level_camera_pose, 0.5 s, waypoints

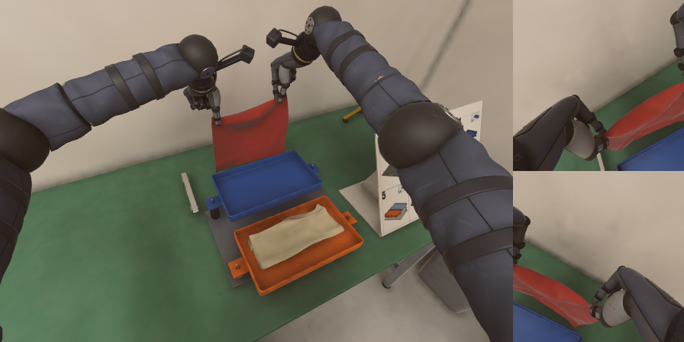R 59 325 629, -11 99 -6, -40 1 92, 0, tips 13 31 124, 18 45 124, 6 45 63, -10 43 56, -22 42 51. L -112 349 555, 12 99 4, 40 -1 -92, 1, tips 15 -26 124, 19 -40 122, 7 -45 63, -10 -43 56, -22 -42 51. Base. Head 3 45. Camera 616, 0 71 71, 100 0 0
R515581407489599494460501592000t500500500i500500500m500500500r500500500l500500500 L472587389512599504540499408001t500500500i500500500m500500500r500500500l500500500 B500500500 E500500

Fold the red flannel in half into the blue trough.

R521586394488599495460500592000t504525491i505479489r500500499 L478591376512599504540499408000t502484496i501510495l501501500
